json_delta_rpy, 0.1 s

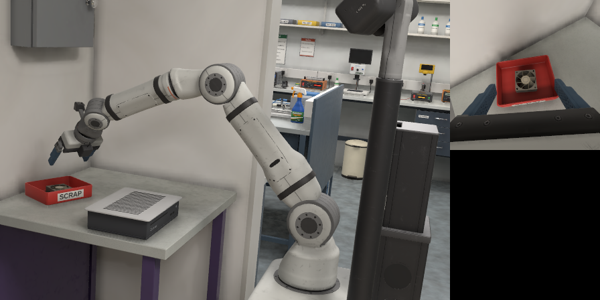R 812 -95 131, 61 -33 -72, -48 -88 0, 100. Camera -110 1328 544, 29 -93 -21, -95 -31 8

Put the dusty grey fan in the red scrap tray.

{"arm": {"position": {"x": -6.0, "y": 2.9, "z": 11.2}}}
